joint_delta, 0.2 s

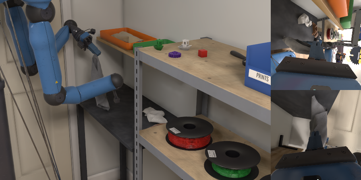R joints -7 -1 96 60 -78 -100, 460 24 164, 14 87 -47, -94 -3 -34, 2. L joints 12 2 128 56 -102 -164, 471 118 333, 37 -75 -55, -16 -64 75, 2. Torso joints 737. Base. Camera -367 -1725 899, 47 81 -36, 86 -50 0

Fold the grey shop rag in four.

R486447572469579497498 L508457535472543495498 B500500500
